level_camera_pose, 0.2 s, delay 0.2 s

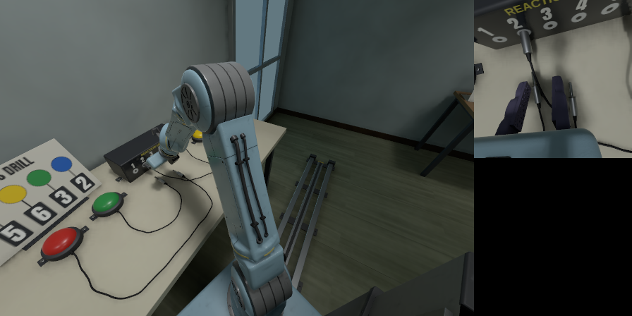R -295 477 536, -51 79 33, 54 -1 84, 31. Base. Camera 558, 0 65 76, 100 0 0
R426619384449579533554499584031 B500500500

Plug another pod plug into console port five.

R445624382451580534556500583031
